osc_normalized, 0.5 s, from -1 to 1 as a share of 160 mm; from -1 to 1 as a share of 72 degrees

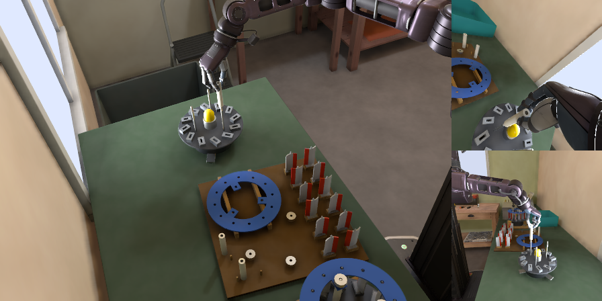R 541 -457 1104, -3 4 -100, 96 27 -2, 6, tips 11 28 105, 21 46 106, 5 47 105, -8 36 47, -19 35 43. Base. Camera 783 462 1853, -17 -66 -73, -94 34 -9

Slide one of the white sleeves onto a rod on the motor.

[-0.003, 0.000, -0.030, 0.000, 0.000, 0.000, 1.00, 0.000, 0.005, -0.006, 0.001, -0.006, -0.004, 0.000, 0.000, 0.000, 0.000, 0.000, 0.000, 0.000, 0.000, 0.000, 0.000, 0.000, 0.000]
